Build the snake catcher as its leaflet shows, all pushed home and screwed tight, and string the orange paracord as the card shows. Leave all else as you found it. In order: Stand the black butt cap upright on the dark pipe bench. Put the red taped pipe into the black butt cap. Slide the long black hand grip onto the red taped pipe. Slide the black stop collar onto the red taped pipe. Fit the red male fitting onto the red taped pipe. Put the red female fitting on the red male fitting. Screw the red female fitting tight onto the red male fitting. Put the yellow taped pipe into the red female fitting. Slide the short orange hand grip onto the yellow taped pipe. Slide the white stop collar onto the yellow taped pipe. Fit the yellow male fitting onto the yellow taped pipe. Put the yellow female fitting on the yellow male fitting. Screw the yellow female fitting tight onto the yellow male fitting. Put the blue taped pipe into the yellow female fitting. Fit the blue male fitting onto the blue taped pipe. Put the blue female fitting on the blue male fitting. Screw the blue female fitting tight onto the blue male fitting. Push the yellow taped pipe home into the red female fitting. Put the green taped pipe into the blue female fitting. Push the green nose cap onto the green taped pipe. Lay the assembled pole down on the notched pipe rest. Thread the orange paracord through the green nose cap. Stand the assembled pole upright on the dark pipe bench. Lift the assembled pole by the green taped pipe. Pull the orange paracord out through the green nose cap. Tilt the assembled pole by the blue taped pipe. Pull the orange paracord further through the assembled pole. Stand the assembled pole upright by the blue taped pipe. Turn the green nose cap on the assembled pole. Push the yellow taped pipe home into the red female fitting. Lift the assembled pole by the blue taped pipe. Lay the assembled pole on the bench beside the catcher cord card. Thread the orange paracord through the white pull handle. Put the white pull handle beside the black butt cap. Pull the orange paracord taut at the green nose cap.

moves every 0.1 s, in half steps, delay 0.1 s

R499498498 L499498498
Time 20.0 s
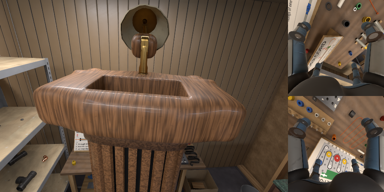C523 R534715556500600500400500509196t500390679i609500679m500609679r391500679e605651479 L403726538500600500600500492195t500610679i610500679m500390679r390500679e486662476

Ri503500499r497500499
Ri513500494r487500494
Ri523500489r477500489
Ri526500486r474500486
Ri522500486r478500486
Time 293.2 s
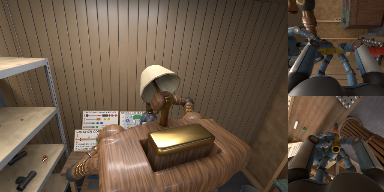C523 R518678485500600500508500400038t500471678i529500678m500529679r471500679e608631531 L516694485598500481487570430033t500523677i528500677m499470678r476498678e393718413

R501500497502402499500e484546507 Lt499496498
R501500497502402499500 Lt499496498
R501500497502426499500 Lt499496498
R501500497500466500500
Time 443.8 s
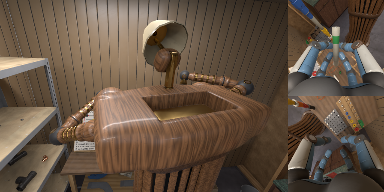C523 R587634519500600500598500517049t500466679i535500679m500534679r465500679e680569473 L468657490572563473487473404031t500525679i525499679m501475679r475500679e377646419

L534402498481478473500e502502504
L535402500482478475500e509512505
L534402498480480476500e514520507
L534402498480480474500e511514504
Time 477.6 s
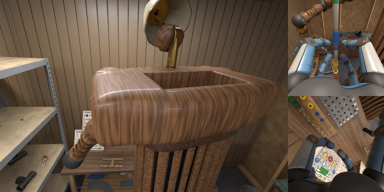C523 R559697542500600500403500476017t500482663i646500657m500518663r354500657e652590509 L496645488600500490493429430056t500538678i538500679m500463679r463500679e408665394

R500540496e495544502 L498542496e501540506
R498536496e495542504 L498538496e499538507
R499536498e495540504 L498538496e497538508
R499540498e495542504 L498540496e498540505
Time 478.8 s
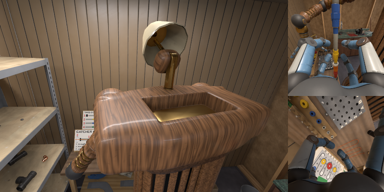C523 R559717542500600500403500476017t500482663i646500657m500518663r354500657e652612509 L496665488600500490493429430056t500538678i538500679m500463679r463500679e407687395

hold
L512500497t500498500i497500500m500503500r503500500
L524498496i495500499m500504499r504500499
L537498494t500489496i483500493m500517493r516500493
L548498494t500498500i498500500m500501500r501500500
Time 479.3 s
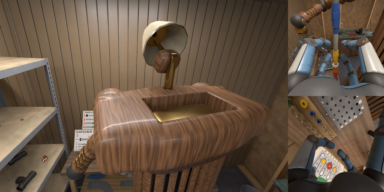C523 R559717542500600500403500476017t500482663i646500657m500518663r354500657e652612509 L499665488600500490493429430052t500537678i536500679m500464679r465500678e408688395

L554498493t500493497i489500496m500511496r510500496
L552498494t500504503i507500504m500493504r493500504
L541498493
L528498494
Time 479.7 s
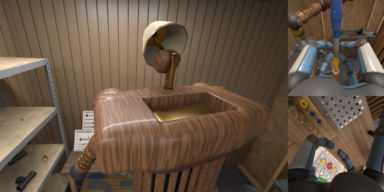C523 R559717542500600500403500476017t500482663i646500657m500518663r354500657e652612509 L512665487599500490493429430041t500532678i529500677m500472677r471500677e413690397

hold
hold
L498498496
hold
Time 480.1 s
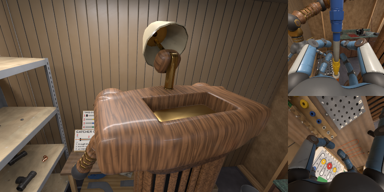C523 R559717542500600500403500476017t500482663i646500657m500518663r354500657e652612509 L514665487600500490493429430048t500534679i534500679m500466679r466500679e414691398

hold
L498500496
hold
L499500498
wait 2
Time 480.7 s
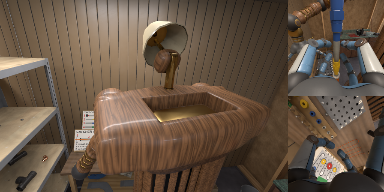C523 R559717542500600500403500476017t500482663i646500657m500518663r354500657e652612509 L515665487600500490493429430048t500534679i534500679m500466679r466500679e414691398

hold
Lt500494500i494500500m500505500r505500500
L498498495501500497500
Lt500494500m500506500r505500500
Lt500494500i494500500m500506500r505500500
Lt500494500i494500500m500506500r505500500
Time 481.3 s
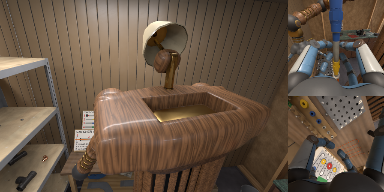C523 R559717542500600500403500476017t500482663i646500657m500518663r354500657e652612509 L514665487600499490493429430038t500529679i529500679m500471679r470500679e414691397

Lt500499500i494500500m500506500r505500500
Lt500497498i496501498m500504498r503500499
Lt500493496i491501495m500509495r507500496
Lt500489495i487501493m500513493r512499494
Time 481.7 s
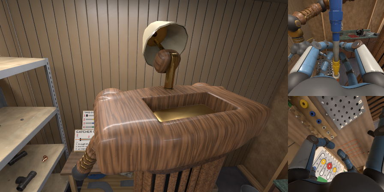C523 R559717542500600500403500476017t500482663i646500657m500518663r354500657e652612509 L514665487600499490493429430034t500527680i526499680m500474680r473501680e414691397

Lt500488495i486501493m499514493r513499493
Lt500490495
Li487503493
L498498496m497513493r510498495
L498488496
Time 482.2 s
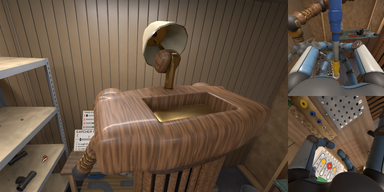C523 R559717542500600500403500476017t500482663i646500657m500518663r354500657e652612509 L514665487600499490493429429029t500524679i524498679m501475679r476501678e414691397

L498478496e483488516
L498470496i488505494e481486517
L496464495500500500500e488488516
L486458498500498500500
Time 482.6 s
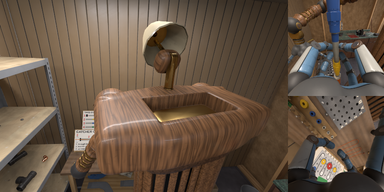C523 R559717542500600500403500476017t500482663i646500657m500518663r354500657e652612509 L514661487600500490493429430028t500524678i523497678m501476678r475501678e412690399

L472460501500494500500i489507495m497512495r512496495
L450474505500488500500
L429488508501484497500
L415496511501482497500i488508494m497512494r512496494
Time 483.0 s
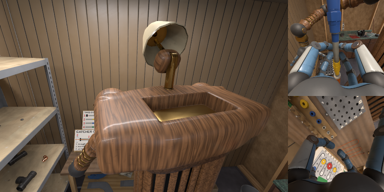C523 R559717542500600500403500476017t500482663i646500657m500518663r354500657e652612509 L508654489600501495497429429028t500524678i524497678m501476678r475501678e409688398

R497498497 L410498514500480500500
R486504493 L407498513500480500500e484492463
R469510490 L407498513500480500500i489509495m496512494e485492465
R449520483 L408498515500480500500e489492470
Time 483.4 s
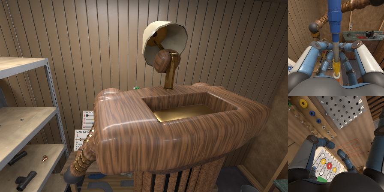C523 R558717542500600500403500476017t500482663i646500657m500518663r354500657e651613509 L489653493599500510507430429028t500524678i524498678m501476678r475501678e407688388

R432528480 L410498514500480500500e489492474
R422532478 L410498514500480500500e489492476
R417532476 L408498515500480500500e490494478
R416532474 L410498514500480500500e489492481
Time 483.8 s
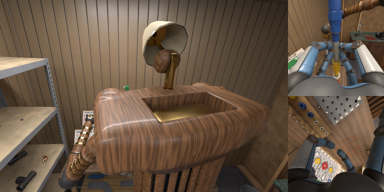C523 R544723539500600500403500476017t500482663i646500657m500518663r354500657e640619516 L468653497597500526518429432028t500524678i524498678m501476678r475501678e405686380

R416534474 L412498515500478500500i488509494m495512494r512495494e490492483
R419534475 L412496515500478500500e489492485
R420534477 L412498513500480500500e488490488
R420536477 L412498513500480500500e487490490
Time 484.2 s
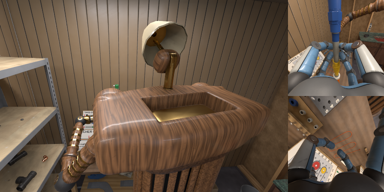C523 R525731534501600500403500476017t500482663i646500657m500518663r354500657e623628522 L448653502591500541529429435028t500524678i524498678m501476678r475501678e403685375

R420538477 L412498515500478500500e488490492
R421540476 L417496515500478500500e487490495
R423540475 L423498515500480500500e488490497
R424542477 L435504511500484500500e491492500
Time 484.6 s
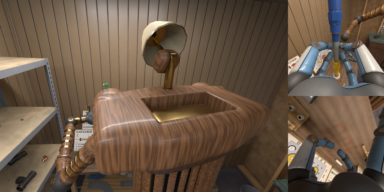C523 R507740529501600500403501476017t500482663i646500657m500518663r354500657e605636524 L427653507584500554538429441028t500524678i524498678m501476678r475501678e400683373

R425544479 L449512508500486500500e496496502
R427546478 L469520505500490500500e503504501
R428546477 L490528502m494512494r512494494e508508503
R428548477 L500530500e509508505
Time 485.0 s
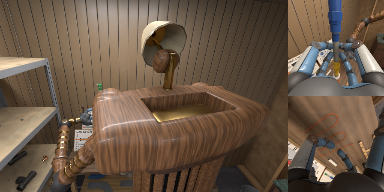C523 R489751525501600500403501476017t500482663i646500657m500518663r354500657e587644523 L415657509578500562544429445028t500524678i524499678m501476678r475500678e400682372

R429548479 L504526498e509506505
R434546479 L504522498e507506506
R437542482 L505518498e504504505
R452532486 L505510498e500500504
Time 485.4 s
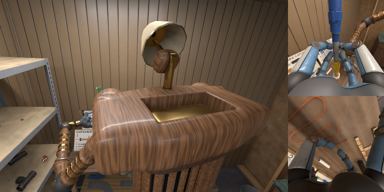C523 R473762520501600499403501476017t500482663i646500657m500518663r354500657e568650519 L414663510578500563544429445028t500524678i524498678m501476678r475500678e403684372

R469520490 Le497498503
R487508495 Lm493511494
hold
R503498501
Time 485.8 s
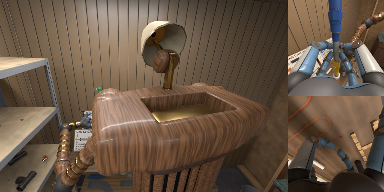C523 R464767518501600500403501476017t500482663i646500657m500518663r354500657e559653515 L414665509578500563544429445029t500525679i524499678m501477678r475501678e403685372

hold
hold
R501508497
R504520498
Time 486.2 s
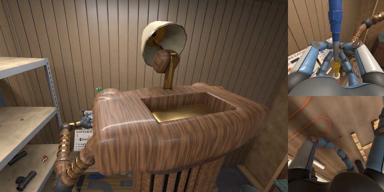C523 R464767518500600500403500476017t500482663i646500657m500518663r354500657e559654515 L414665509578500563544429445029t500525679i524499678m501477678r475501678e403685372

R504534498
R504544500
R504542498
R504534498
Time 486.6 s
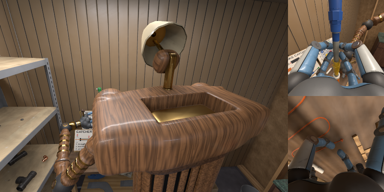C523 R465775518500600500403500476017t500482663i646500657m500518663r354500657e558657512 L414665509578500563544429445029t500525679i524499678m501477678r475501678e403685372

R504526498e484508489
R504518498 Lt501491496m492510495
R502508499
hold
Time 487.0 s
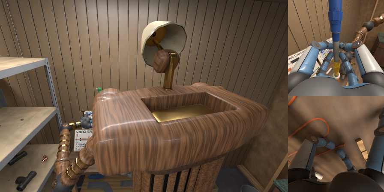C523 R465781518500600500403500476017t500482663i646500657m500518663r354500657e556659510 L414665509578500563544429445029t500525679i524499678m501477678r475501678e403685372

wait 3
R504500498
R506500499
hold
hold
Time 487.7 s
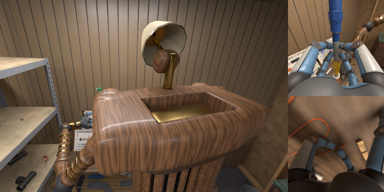C523 R465782518500600500403500476017t500482663i646500657m500518663r354500657e556660510 L414665509578500563544429445029t500525679i524499678m501477678r475501678e403685372

hold
Rt500504500m500495500
hold
Rt500505500
Rt500504500m500495500
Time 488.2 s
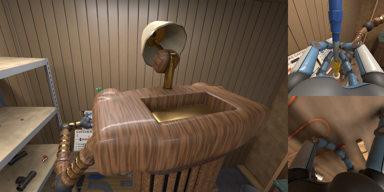C523 R465782518500600500403500476009t500486662i646500657m500514662r354500657e556660510 L414665509578500563544429445029t500525679i524499678m501477678r475501678e403685372

Rt500504500
Rt500504501m500496501
Rt500504501m500496501
Rt500504500m500496500
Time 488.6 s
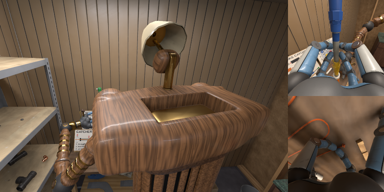C523 R465782518500600500403500476000t500490662i646500657m500510662r354500657e556660510 L414665509578500563544429445029t500525679i524499678m501477678r475501678e403685372

Rt500501499i498500501m500497498r502500501
Rt500504497i494500505m500494496r507500506
Ri493500506r508500506
Ri492500506r508500506 Lt501490495r512492493
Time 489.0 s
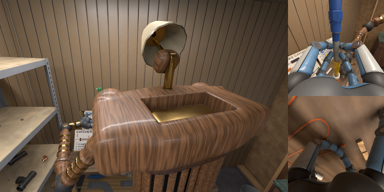C523 R465782518500600500403500476000t500492663i644500659m500509663r356500659e556660510 L414665509578500563544429445029t500525679i524499678m501477678r475501678e403685372

Ri492500506r508500506
Ri492500506r508500505
Ri492500505r508500505
Ri492500505r508500505
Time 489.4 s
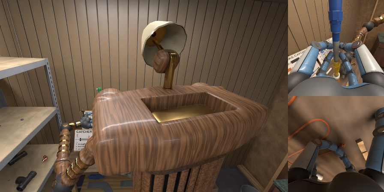C523 R465781518500600500403500476000t500492663i637500665m500509663r364500665e556660510 L414665509578500563544429445029t500525679i524499678m501477678r475501678e403685372

Ri492500505
R503496501500502500500i492500505
R503488501500508500500i492500505
R503476501500514500500i492500505r506500504
